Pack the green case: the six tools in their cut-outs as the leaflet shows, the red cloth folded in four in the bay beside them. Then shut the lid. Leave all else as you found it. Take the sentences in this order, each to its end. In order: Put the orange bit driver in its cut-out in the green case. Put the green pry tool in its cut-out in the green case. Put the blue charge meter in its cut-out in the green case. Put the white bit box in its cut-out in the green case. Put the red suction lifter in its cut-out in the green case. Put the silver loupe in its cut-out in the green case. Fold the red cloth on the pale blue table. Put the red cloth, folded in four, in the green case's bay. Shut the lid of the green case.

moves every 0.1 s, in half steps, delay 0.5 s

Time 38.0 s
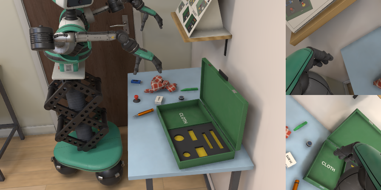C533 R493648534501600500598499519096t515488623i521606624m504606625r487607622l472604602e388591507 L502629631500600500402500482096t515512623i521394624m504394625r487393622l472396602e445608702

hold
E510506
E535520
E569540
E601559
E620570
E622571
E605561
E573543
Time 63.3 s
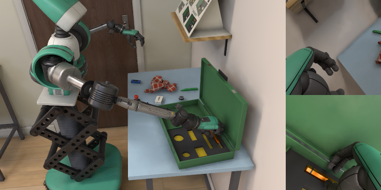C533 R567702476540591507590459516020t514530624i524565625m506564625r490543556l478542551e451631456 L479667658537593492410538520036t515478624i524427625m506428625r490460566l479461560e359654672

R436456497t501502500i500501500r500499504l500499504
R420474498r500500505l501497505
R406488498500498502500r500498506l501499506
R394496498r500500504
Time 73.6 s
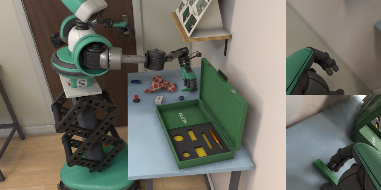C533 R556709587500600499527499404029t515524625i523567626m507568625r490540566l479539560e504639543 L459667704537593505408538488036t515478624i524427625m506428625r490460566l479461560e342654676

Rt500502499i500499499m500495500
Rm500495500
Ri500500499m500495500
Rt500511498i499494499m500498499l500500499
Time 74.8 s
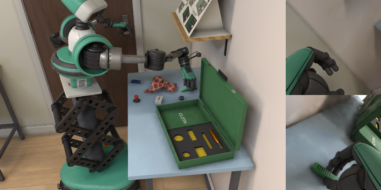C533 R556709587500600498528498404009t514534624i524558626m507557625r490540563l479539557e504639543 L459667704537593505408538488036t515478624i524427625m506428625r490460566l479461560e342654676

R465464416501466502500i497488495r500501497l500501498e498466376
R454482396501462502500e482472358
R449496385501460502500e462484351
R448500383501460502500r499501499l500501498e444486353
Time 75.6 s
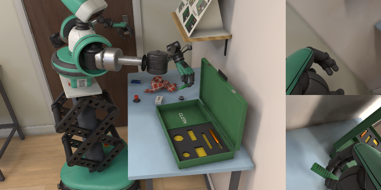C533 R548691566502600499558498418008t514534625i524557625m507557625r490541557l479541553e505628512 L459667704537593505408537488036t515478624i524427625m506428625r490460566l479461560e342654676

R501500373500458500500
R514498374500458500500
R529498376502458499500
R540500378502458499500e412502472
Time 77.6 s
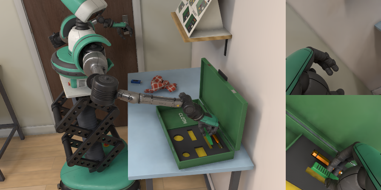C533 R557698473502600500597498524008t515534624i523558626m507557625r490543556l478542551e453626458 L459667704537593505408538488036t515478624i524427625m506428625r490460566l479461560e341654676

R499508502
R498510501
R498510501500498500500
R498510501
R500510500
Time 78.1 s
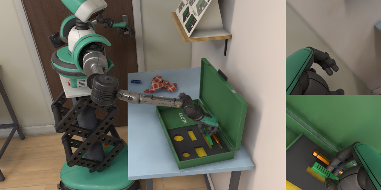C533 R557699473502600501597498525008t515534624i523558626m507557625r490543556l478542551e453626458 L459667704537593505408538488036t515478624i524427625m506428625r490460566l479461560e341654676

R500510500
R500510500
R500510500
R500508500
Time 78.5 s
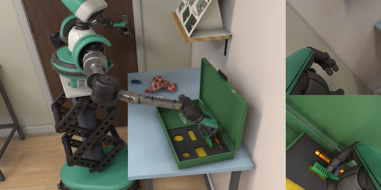C533 R557701473502600501597498525008t515534624i523558626m507557625r490543556l478542551e453626458 L459667704537593505408538488036t515478624i524427625m506428625r490460566l479461560e341654676

R500500500
hold
R500500500
hold
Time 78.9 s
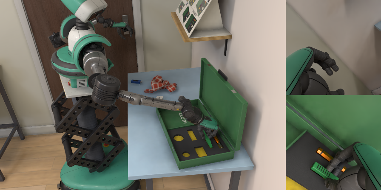C533 R557704473502600501597498526008t515534624i523558626m507557625r490543556l478542551e454626458 L459667704537593505408538488036t515478624i524427625m506428625r490460566l479461560e341654676

hold
hold
Rt502515496i499491497m499493497
Rt500504499i500498499m500498499
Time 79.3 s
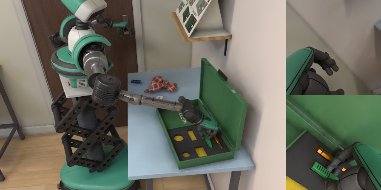C533 R557704473502600501597498526008t515534624i523558626m507557625r490543556l478542551e454626458 L459667704537593505408538488036t515478624i524427625m506428625r490460566l479461560e341654676

Rt500499500i500501500m500501500
R499500498t500499500i499502500m500502500
Rt500498500i499502500m500502500
Rt500498500i500502500m500502500
Rt500495500i500505500m500505500r500499502l500499501
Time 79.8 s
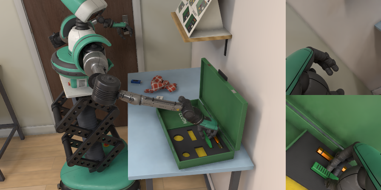C533 R557704473502600501597498526009t515533625i524558626m507557625r490543556l478542551e454626458 L459667704537593505408538488036t515478624i524427625m506428625r490460566l479461560e341654676

Ri500504500r500497503l501498505
Ri500502500r500499505l500499504
Rr500499503l501498504
Rt500499500r500501505l500499505
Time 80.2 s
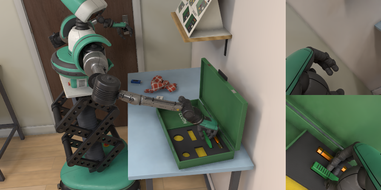C533 R557704473502600501597498526013t515532625i523561626m507560625r490543556l478542551e454626458 L459667704537593505408538488036t515478624i524427625m506428625r490460566l479461560e341654676

Rr500499505
Rr500499505
Rr500500502
Rt500500499r500500501
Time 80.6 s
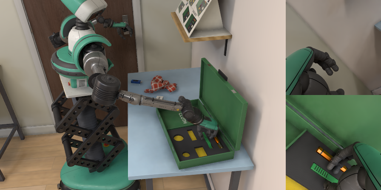C533 R557704473502600501597498526021t515528625i523564626m507564625r490541560l478540555e454626458 L459667704537593505408538488036t515478624i524427625m506428625r490460566l479461560e341654676

R500496500t500496499i501504500m500504500
R498486501t500490500i501510500m500510500
R494470500499498498500i500510500m500510500
R484450500500494500500t500494501
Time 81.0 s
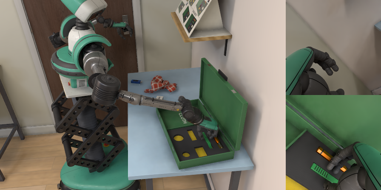C533 R557704473502600501597498526021t515528624i523564626m507564625r490540566l478539559e454626458 L459667704537593505408538488036t515478624i524427625m506428625r490460566l479461560e341654676

R473440507500490500500
R469450523500488500500
R469468546500488500500t500501500
R468486575501486502500
R464498599501482502500e489498499
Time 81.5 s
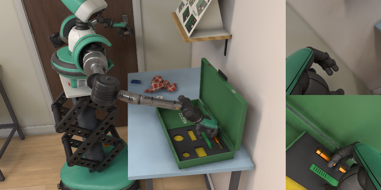C533 R556701473502600501597498526037t515520624i524572626m507572625r490540566l478539559e452626458 L459667704537593505408537488036t515478624i524427625m506428625r490460566l479461560e341654676

R462502614501480502500e496502499
R460500621501480502500e502502499
R458498623500482500500e511500501
R456502622501482502500
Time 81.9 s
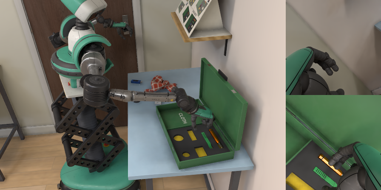C533 R550691478503600501594497534041t515518625i523575626m507575625r490540566l478539559e445625456 L459667704537593505408538488036t515478624i524427625m506428625r490460566l479461560e341654676

R455502620501480502500
R456500620501480502500
R451500619501480502500
R449500617500480500500
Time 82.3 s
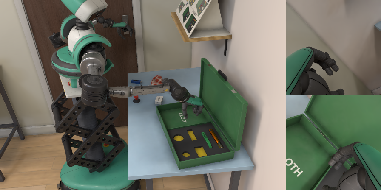C533 R542690501502600501589498546041t515519625i523575626m507575625r490540566l478539559e444625456 L459667704537593505408538488036t515478624i524427625m506428625r490460566l479461560e342654676

R444500614500480500500
R441500613501480502500
R439500614501480502500
R437500612500480500500
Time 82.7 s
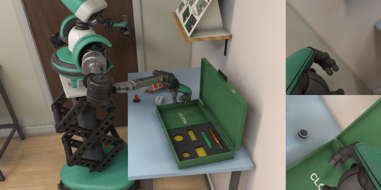C533 R532691527501600500581499558041t515519625i523575626m507575625r490540566l478539559e450625457 L459667704537593505408537488036t515478624i524427625m506428625r490460566l479461560e342654676

R434500609500480500500e584504550
R432502607500480500500e587504562
R430500604500480500500
R427502605501480502500
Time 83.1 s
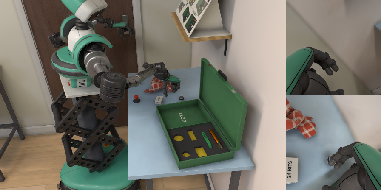C533 R520691552501600500572499569041t515519625i523575626m507575625r490540566l478539559e462625461 L459667704537593505408538488036t515478624i524427625m506428625r490460566l479461560e342654676

R426500603500480500500
R426500603500480500500e572514613
R424500603500482500500e564510622
R428502600500482500500e550512623
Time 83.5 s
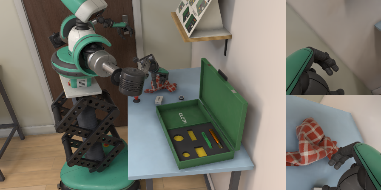C533 R506691575501600500561500579041t515519625i523575626m507575625r490540566l478539559e481627472 L459667704537593505408537488036t515478624i524427625m506428625r490460566l479461560e342654676

R435510588501482502500e531518610
R446522570502482501500e516522589
R463542547502484499500
R478554527502486499500
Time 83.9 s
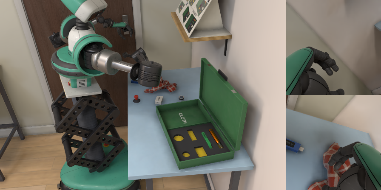C533 R490691598501600499549500587041t515519625i523575626m507575625r490540566l478539559e498630494 L459667704537593505408537488036t515478624i524427625m506428625r490460566l479461560e342654676

R490548511500490500500
R499532502
hold
hold
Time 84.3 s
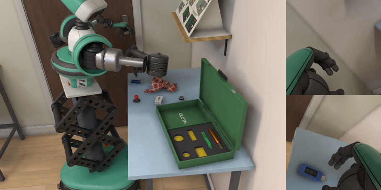C533 R476694617500600499537501593041t515519625i523575626m507575625r490540566l478539559e505633518 L459667704537593505408537488036t515478624i524427625m506428625r490460566l479461560e341654676

R499500498
hold
R499500498500498500500
R499502496502498501500
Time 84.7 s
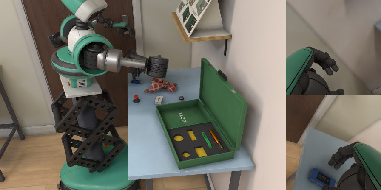C533 R473703621500600499530501595041t515519625i523575626m507575625r490540566l478539559e505639523 L459667704537593505408537488036t515478624i524427625m506428625r490460566l479461560e341654676

R497504495502498501500t500501500i500498500m500499500
R497508495t500507499i500496499m499497499l501500500
R498508494500498500500t500503500i500497500m500497500
R499510496t500507499i500496499m500497499r500500499
R499510498t500499500i501500500m500499500r500500501
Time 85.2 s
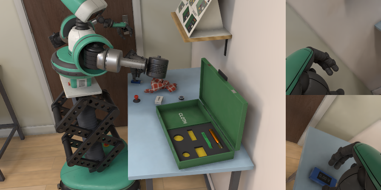C533 R473704621501600499529501596041t515519625i523575626m507575625r490540566l478539559e505639522 L459667704537593505408538488036t515478624i524427625m506428625r490460566l479461560e341654676

R500510500i500501500
R498510501r500500501
R498510501i500501500
R500510500
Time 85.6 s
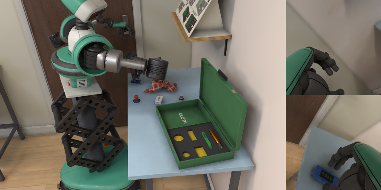C533 R473705620500600500528500596034t515523624i523572625m506573625r490540566l479539559e505640520 L459667704537593505408538488036t515478624i524427625m506428625r490460566l479461560e341654676

R500510500
R500510500
R500510500
R499498498
